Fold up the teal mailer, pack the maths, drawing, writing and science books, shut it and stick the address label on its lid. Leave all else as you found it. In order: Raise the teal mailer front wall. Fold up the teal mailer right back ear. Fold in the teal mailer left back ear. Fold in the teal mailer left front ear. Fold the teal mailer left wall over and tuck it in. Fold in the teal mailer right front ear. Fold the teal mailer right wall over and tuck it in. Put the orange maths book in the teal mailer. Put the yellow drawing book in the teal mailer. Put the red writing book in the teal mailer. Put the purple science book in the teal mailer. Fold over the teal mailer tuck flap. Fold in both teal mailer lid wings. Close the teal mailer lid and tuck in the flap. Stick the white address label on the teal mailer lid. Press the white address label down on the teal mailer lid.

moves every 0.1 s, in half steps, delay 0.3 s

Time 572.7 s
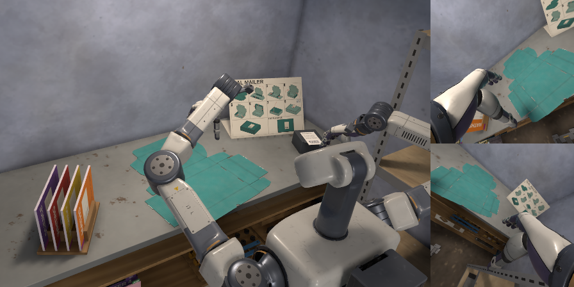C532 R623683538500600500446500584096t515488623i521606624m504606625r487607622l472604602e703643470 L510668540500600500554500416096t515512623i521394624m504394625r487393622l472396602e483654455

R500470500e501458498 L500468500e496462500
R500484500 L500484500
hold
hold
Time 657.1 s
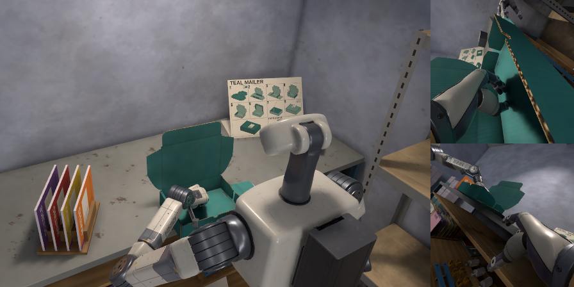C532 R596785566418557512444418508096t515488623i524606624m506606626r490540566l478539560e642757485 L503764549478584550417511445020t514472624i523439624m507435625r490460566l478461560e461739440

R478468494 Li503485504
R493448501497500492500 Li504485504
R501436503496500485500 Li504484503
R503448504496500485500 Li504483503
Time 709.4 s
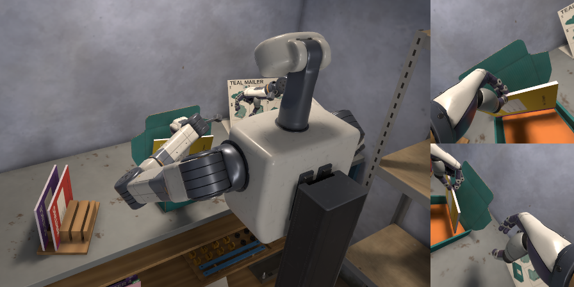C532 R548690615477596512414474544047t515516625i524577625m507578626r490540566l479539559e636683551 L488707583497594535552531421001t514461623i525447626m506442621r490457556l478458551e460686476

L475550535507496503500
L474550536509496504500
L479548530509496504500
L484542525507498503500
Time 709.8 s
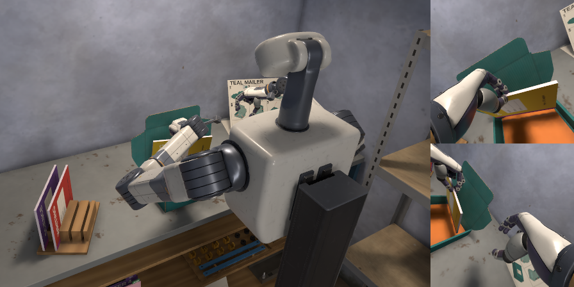C532 R548690615477596512414474544047t515516625i524577625m507578626r490540566l479539559e636683551 L487710585496593536553533422001t515461623i525447626m507442621r490457556l478458551e461687476

L486536520507498503500
L488530516506498505500
L494522508t508466480i493523488m497513491
L496522503
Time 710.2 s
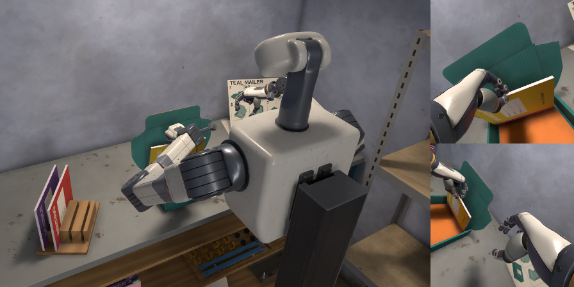C532 R548690616477596512414474544047t515516625i524577625m507578626r490540566l479539559e636683551 L482719592494591541554537425001t517461623i526446626m508443620r490457556l478458551e465689477

L497520501498500499500t507468482i493525488m496515491
hold
hold
Lt507470483
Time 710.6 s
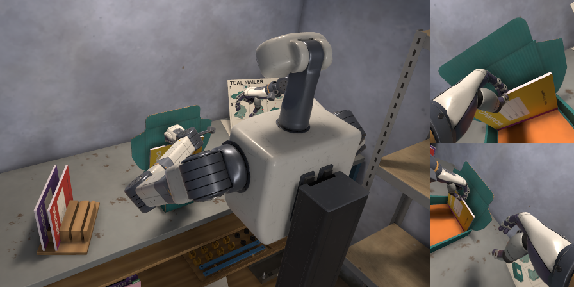C532 R548690615477596513414473544047t515516625i524577625m507578626r490540566l479539559e636683551 L481721594491589544553541426001t518459622i525444627m509442620r490457556l478458551e467690477

L501508494e494496499
L508488482493500497500
L517458468489502495500t506470484
L527424457489504495500
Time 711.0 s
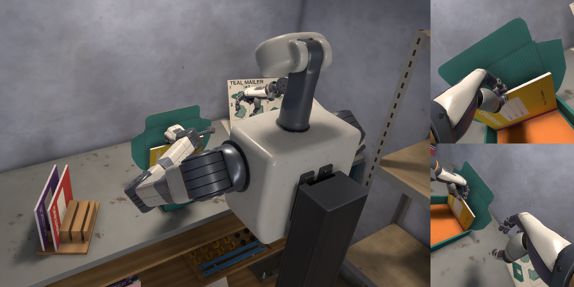C532 R548690615477596512414474544047t515516625i524577625m507578626r490540566l479539559e636683551 L481721594492589544553542426001t517458622i524443627m503441620r490457556l478458551e467690477

L531412453489504495500
L529424456491504496500t503468482m502511493
L521450470493504497500e483482503
L510478487
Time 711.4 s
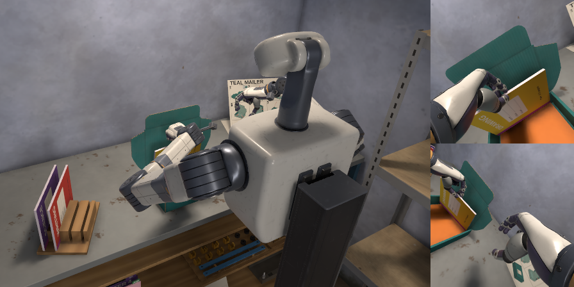C532 R548690616477597512414474544047t515516625i524577625m507578626r490540566l479539559e636683551 L484715589495592539553536423001t519460623i524443627m504445619r490457556l478458551e463688476

hold
L500498500
Lt501467482i494524488m496510493
hold
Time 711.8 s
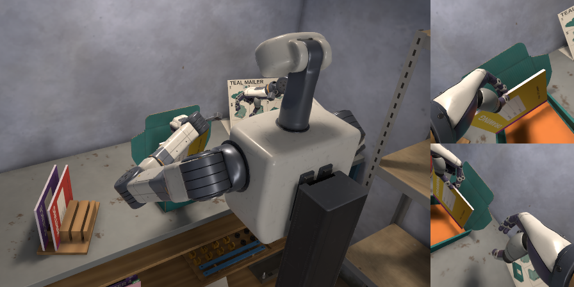C532 R548690615477596512414474544047t515516625i524577625m507578626r490540566l479539559e636683551 L488704583497593535552532421001t520460623i524444627m509445619r490457556l478458551e460685476

L501498498
hold
Lt503467482i493522489m501513492
L501498498
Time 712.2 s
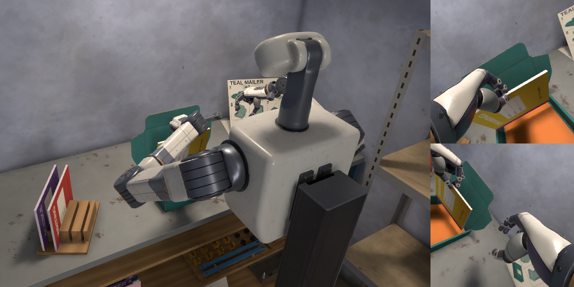C532 R548690615477596512414474544047t515516625i524577625m507578626r490540566l479539559e636683551 L488704583498594535552531421001t518461623i525445626m505444620r490457556l478458551e460685476

hold
hold
hold
L491520514502498501500
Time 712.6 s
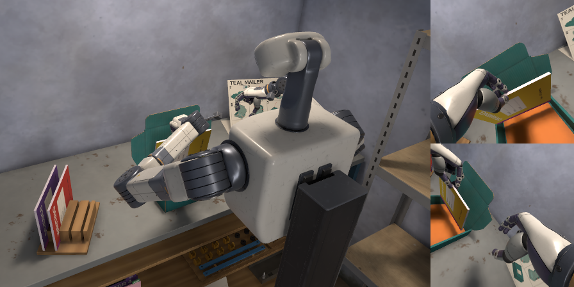C532 R548690616477596512414474544047t515516625i524577625m507578626r490540566l479539559e636683551 L488704583498594535552531420001t516461623i524445626m503444619r490457556l478458551e460685476

L483542527505496503500t502467482
L479558536507496503500
L479558536509496504500
L480554533509496504500
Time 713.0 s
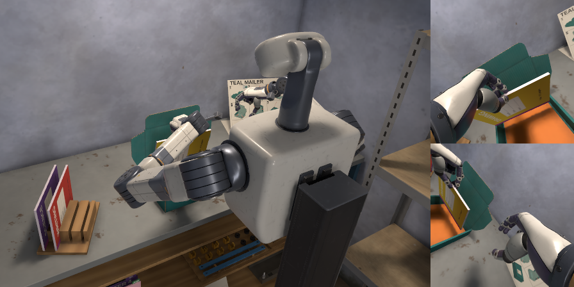C532 R548690615477596512414474544047t515516625i524577625m507578626r490540566l479539559e636683551 L488705583497593535552532421001t516461623i524445626m503444619r490457556l478458551e460686476

L483548527507498503500
L487542523506498505500e514506507
L487534518506498505500
L492520512t502468483m502514491
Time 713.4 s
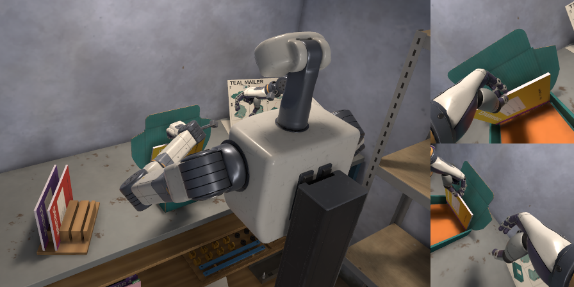C532 R548690616477596512414474544047t515516625i524577625m507578626r490540566l479539559e636683551 L484716591494592540554536424001t516461623i524445626m503444619r490457556l478458551e464689477

L496520505
hold
hold
Lt502470484i495524488m503515490
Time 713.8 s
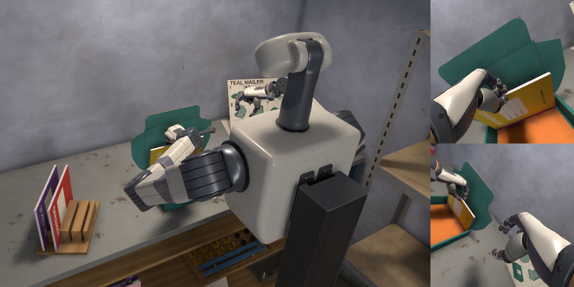C532 R548690615477596512414474544047t515516625i524577625m507578626r490540566l479539559e636683551 L481721594492590544553541426001t515460623i524444626m503443620r490457556l478458551e467689478

Lt500484493i498513495m503509494
Lt499500500i500501500m498501500
Lt499502500i499498500m494499500
Lt499504500i499496499m497497500
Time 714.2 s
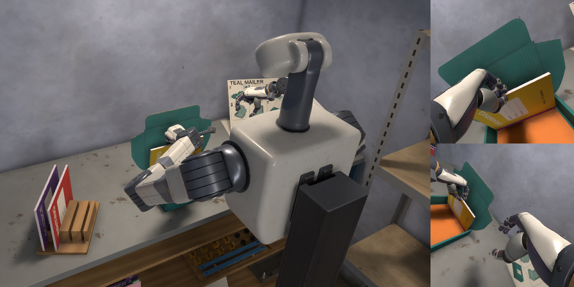C532 R548690615477596512414473544047t515516625i524577625m507578626r490540566l479539559e636683551 L481721594492589544553541426001t515460622i524444626m504442620r490457556l478458551e467689478

Lt500503499m499497500
Lt500504500i500496500m499497501
L501502498m499497501
L501506498m499499500
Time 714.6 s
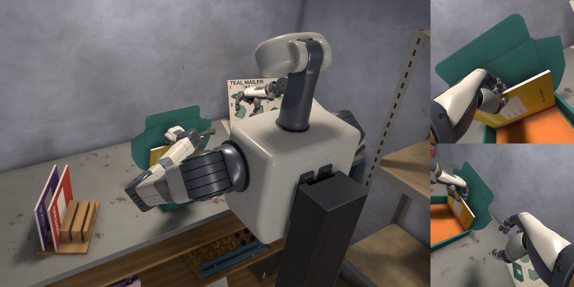C532 R548690615477596512414474544047t515516625i524577625m507578626r490540566l479539559e636683551 L481723595492590543553541426007t515463623i523442626m502440620r490457556l478458551e467690478

L500512500m500503500
L499514502m501506499
L500512500m502508499
hold
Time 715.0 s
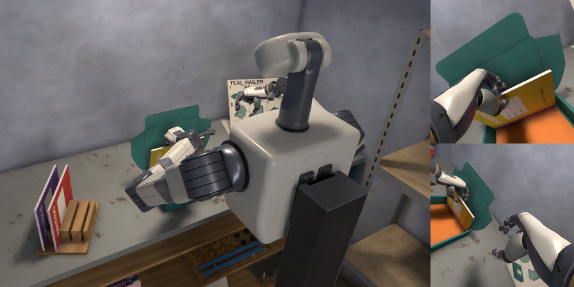C532 R548690615477596512414474544047t515516625i524577625m507578626r490540566l479539559e636683551 L481724594491590543553541426014t515467623i523438626m501437621r490457556l478458551e467690478

hold
Lt500499500
L499500502m500501500
Lt500504501i500508499m502495503r500503510l501502508
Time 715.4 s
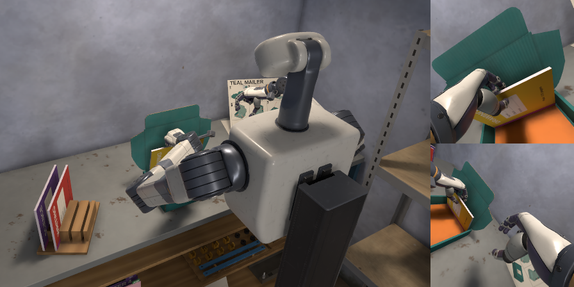C532 R548690616477596512414474544047t515516625i524577625m507578626r490540566l479539559e636683551 L481726595491590543554540426011t515467623i523438626m502444620r490457556l478458551e468691477

Lm504490505
Li500508499
Lt501500500m502496502
Lt502484496i499507497m500507498r500500499l500500499
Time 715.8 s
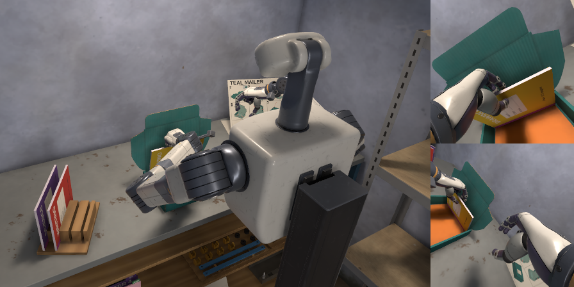C532 R548690615477596512414474544047t515516625i524577625m507578626r490540566l479539559e636683551 L481726595491590543553541426011t515468623i523440626m503444621r490458558l479459553e468691477

Lt504468488i497513493m499515494r500500497l500500497
Lt505461480i496518490m499519491
Lt504467483i495520489m500512494r500500497l501500498
Lt505467483i495523488m500512494r500500497l501499498
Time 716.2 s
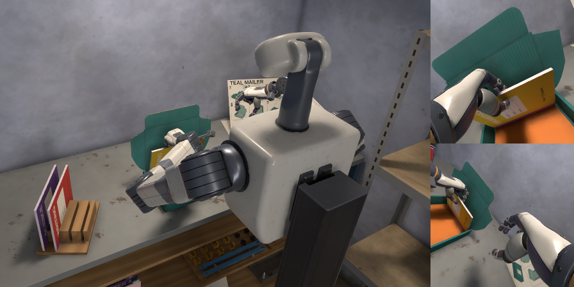C532 R548690615477596512414474544047t515516625i524577625m507578626r490540566l479539559e636683551 L481726595491590543553541426010t515468623i523448625m506438625r490460565l479461559e468691477

Li495524488l501499498
Lm499513493r500500497l500500498
Lt504467482l500500498
Lr500499497l500500498
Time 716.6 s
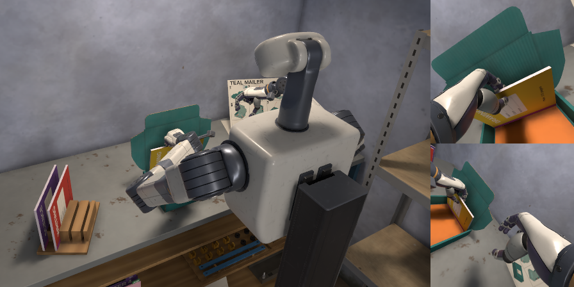C532 R548690615477596512414474544047t515516625i524577625m507578626r490540566l479539559e636683551 L481726595492590543554540426001t515462622i523446625m506445622r490460561l479460556e468691477

hold
Lt504466482l500499498
hold
L506502492504500502500r499499499
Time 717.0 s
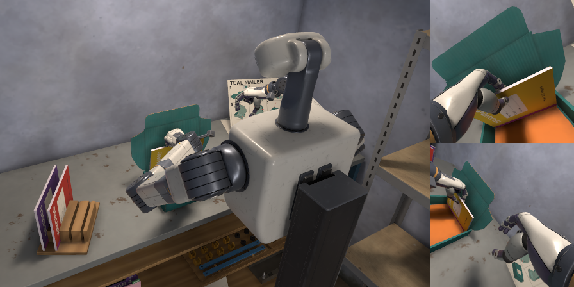C532 R548690615477596512414474544047t515516625i524577625m507578626r490540566l479539559e636683551 L481726595492590543554540426001t516463623i524447625m509446622r490459557l479460552e468691477

L515506478508502506500
L522512462513502510500
L528518454518502513500r500499499l500499500
L532522451520502514500e503536451
L532526451521504516500e505532452
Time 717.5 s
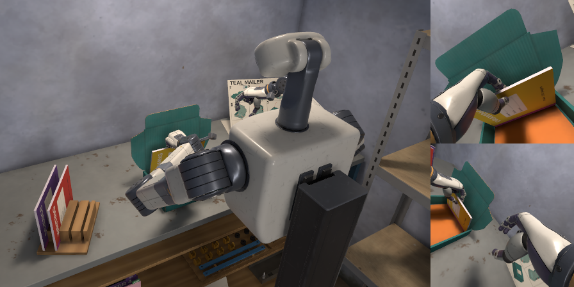C532 R548690616477596512414474544047t515516625i524577625m507578626r490540566l479539559e636683551 L483727592490588546552544427001t516463623i524447625m509446622r490458556l478459551e468692476

L529528456521502516500e510530456
L528530460521502516500
L526532464522502515500t505465481i494521489
L523534465521502516500
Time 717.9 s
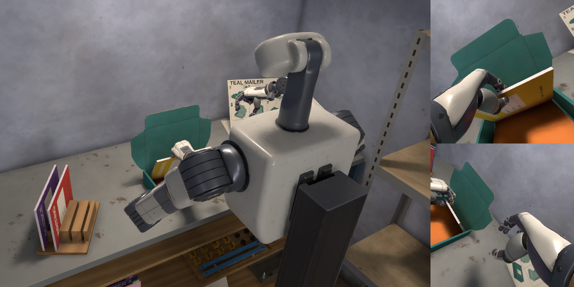C532 R548690615477596512414474544047t515516625i524577625m507578626r490540566l479539559e636683551 L488731583482580558546558433001t516463623i524448625m509446622r490457556l478458551e469699466

L522534468519502516500
L519534474519500516500
L517532477520500514500
L514528480518500513500
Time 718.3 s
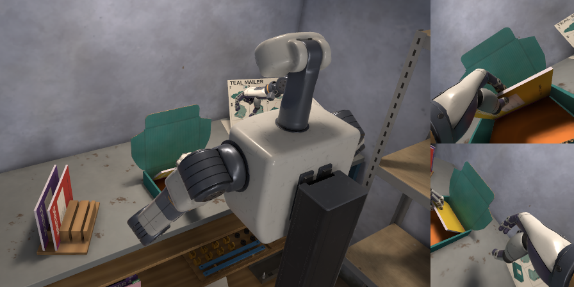C532 R548690615477596512414474544047t515516625i524577625m507578626r490540566l479539559e636683551 L493736576475568569539572442001t516464623i523448625m509447621r490457556l478458551e472705459

L509520486512500508500
L505510494505500504500
L501502498
L500500500500500500500
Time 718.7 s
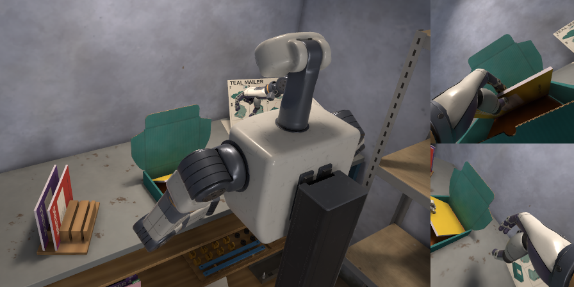C532 R548690615477596512414474544047t515516625i524577625m507578626r490540566l479539559e636683551 L496742572470556577532582452001t516464623i523448625m509447621r490457556l478458551e476708456

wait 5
L497500501
hold
hold
hold
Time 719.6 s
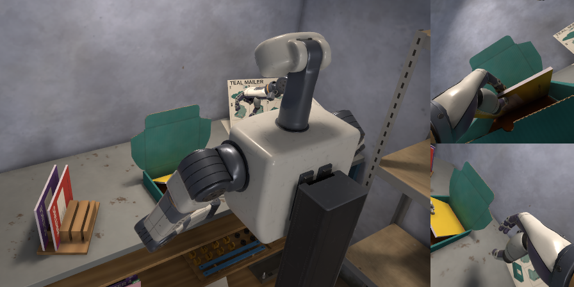C532 R548690615477596512414474544047t515516625i524577625m507578626r490540566l479539559e636683551 L496742572469555578531583454001t516464623i523448625m509447621r490457556l478458551e477708456

L501504498489500495500t504473488i496516492m497509495
L501506498479500488500t501490497i499506498m499503499
L501510498471500482500t500501500i499499500m501499500
L501514498470500479500t499502499i497496500m501496500e488496497
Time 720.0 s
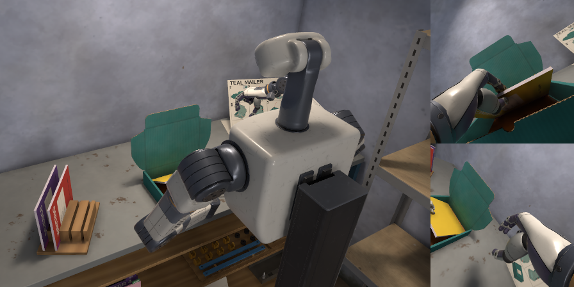C532 R548690615477596512414474544047t515516625i524577625m507578626r490540566l479539559e636683551 L496742572470555578531583453001t516464623i523448625m508447621r490457556l478458551e477708456

L500518500468500478500t500503499i499494500m501494500e488492503
L499518502468500478500t500514499i500480500m501481502r500500503l501502503e488492507
L499518502468500478500t499523500i500474501m500477504r500501504l500501503e490492511
L499518502466500478500t499523499i501480500m499482503r500502507l500501504e489488515
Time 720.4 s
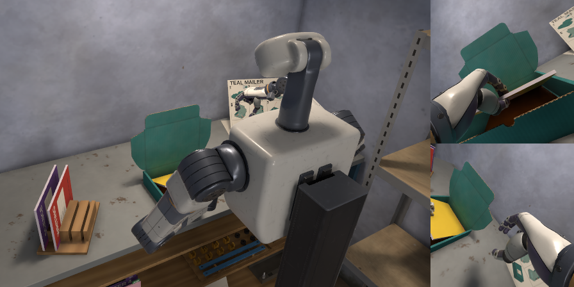C532 R548690615477596512414474544047t515516625i524577625m507578626r490540566l479539559e636683551 L496746571477572566540568439008t516468624i523446625m509445621r490457556l478458551e476708455

L498516504466500478500t499517499i500490500m497491502r500501504l500501502e488484521
L498516504466500478500r500499504l501502504
L496518503466500478500t500504500r500500502
L496520503466500478500t499501501m499499500r500500502l501501503
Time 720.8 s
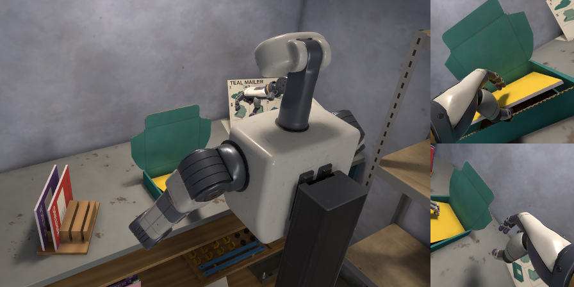C532 R548690615477596512414474544047t515516625i524577625m507578626r490540566l479539559e636683551 L496750571489587548549547427055t516492623i524421625m509422625r490459562l478459555e474707457

L497520501466500478500t499500501
L497520501468500478500t498498500r500501501l500500501
L499518502469500481500t498497500r500501501
L499514502473500483500t498496500e494480531
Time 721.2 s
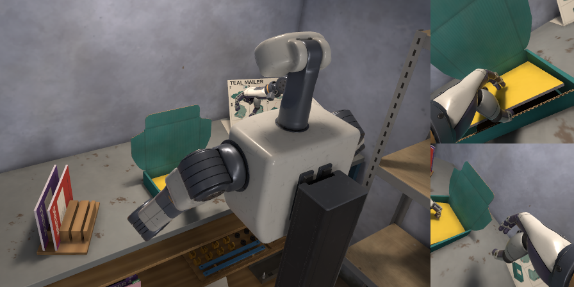C532 R548690615477596512414474544047t515516625i524577625m507578626r490540566l479539559e636683551 L496753571503596527554522419060t516495624i524420625m506420625r490459565l479461558e472703462

L501508498476502484500t500491500i500504499m500504499e494480528
L499498497482502487500t501481499i499509499m500508498r500500497l501499498
L500476500489500490500t502477497i499511499m500510498
L500456500t500502500i500496501m500496501r500500501l500500501
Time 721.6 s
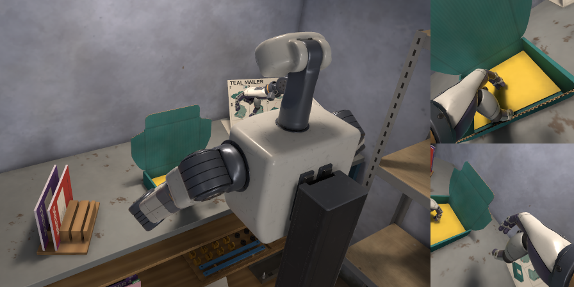C532 R548690615477596512414474544047t515516625i524577625m507578626r490540566l479539559e636683551 L497757570515599508556498417056t514491624i524420625m506420625r490460566l479461559e471700468

L499432497i501492501r500500502
L489418490501496503500r500500502
L469414472503490504500r500500501
L449420449506482505500e447490457
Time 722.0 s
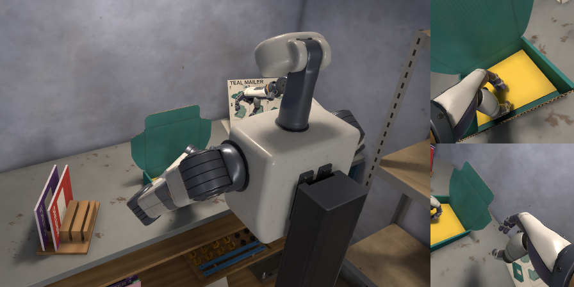C532 R548690615477596512414474544047t515516625i524577625m507578626r490540566l479539559e636683551 L497753570521598501555489417031t516474623i523428625m506427624r490460564l479461558e470697471

L432430433507478508500e442492440
L427438426509474509500e445492434
L424442422509474509500
L423444424509474509500
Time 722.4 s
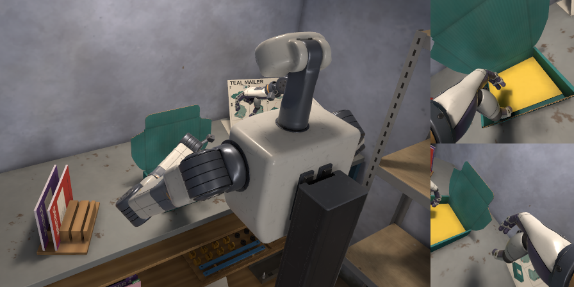C532 R548690616477596512414474544047t515516625i524577625m507578626r490540566l479539559e636683551 L490735564517598506562494422051t515486624i524420625m506420625r490460566l478461560e463695467

L423442424509474509500
L425444425509472509500
L425444425509472509500e460476435
L422444426507474508500
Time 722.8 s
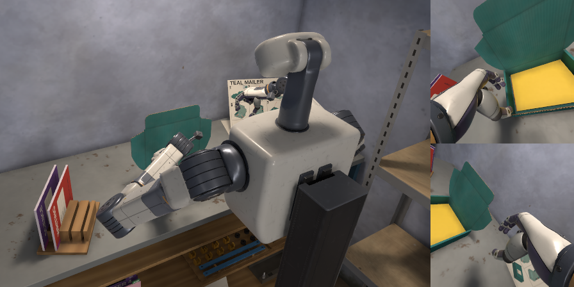C532 R548690615477596512414474544047t515516625i524577625m507578626r490540566l479539559e636683551 L475723549510598515575503433051t515486624i524420625m506420625r490460566l478461560e452693453

L416448430508474506500
L410458433506472505500
L401472443504470502500
L393484454501470498500e475466451
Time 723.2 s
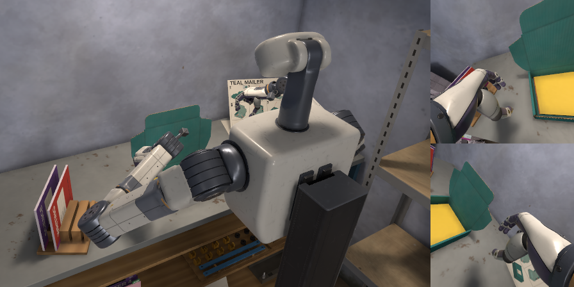C532 R548690615477596512414474544047t515516625i524577625m507578626r490540566l479539559e636683551 L460712535501597522585511448051t515486624i524420625m506419625r490460566l478461560e444689440

L386498464498470495500e478468461
L381506471496470494500e481470469
L382512473494472493500
L381512475496472494500
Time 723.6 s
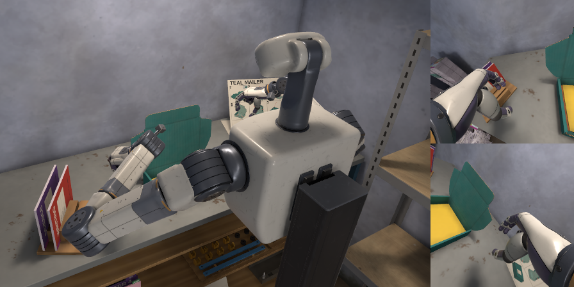C532 R548690615477596512414474544047t515516625i524577625m507578626r490540566l479539559e636683551 L440707524496597525593512467051t515486624i524420625m506420625r490460566l478461560e439684428

L382510473496470494500
L382510473496470494500
L382512473497472492500
L389512477497474492500e490484513
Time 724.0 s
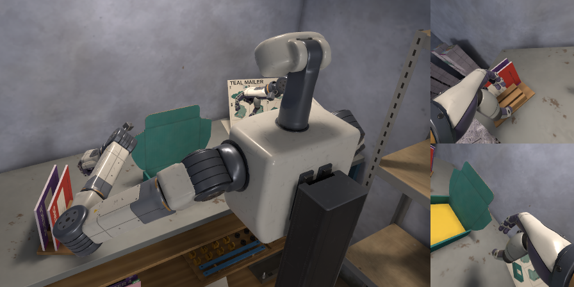C532 R548690615477596512414474544047t515516625i524577625m507578626r490540566l479539559e636683551 L416709519497598521599507485051t515486624i524420625m506419625r490460566l478461560e436679423

L407508481498476495500
L430506485497482496500
L462504491498490499500
hold
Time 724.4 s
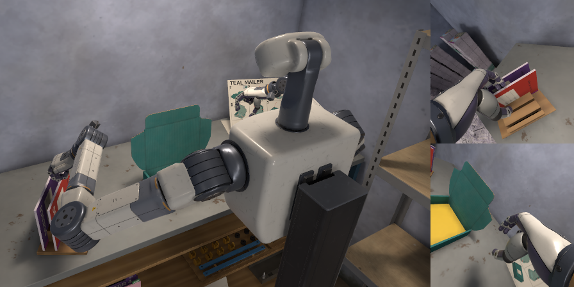C532 R548690615477596512414474544047t515516625i524577625m507578626r490540566l479539559e636683551 L394711514499598518600501504051t515486624i524420625m506419625r490460566l478461560e435676424

hold
hold
hold
L505510503500502500500t500494500i500505500m500505500
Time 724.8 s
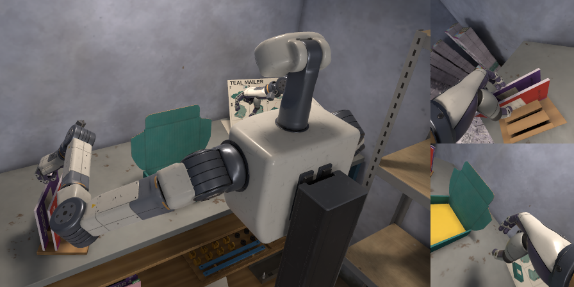C532 R548690615477596512414474544047t515516625i524577625m507578626r490540566l479539559e636683551 L387712512499598517599500510051t515486624i524420625m506419625r490460566l478461560e434675426

L511520505
L509530504500502500500i500505500m500505500
L505536503t500496500i500505500m500505500
L500540500t500497500i500505500m500505500
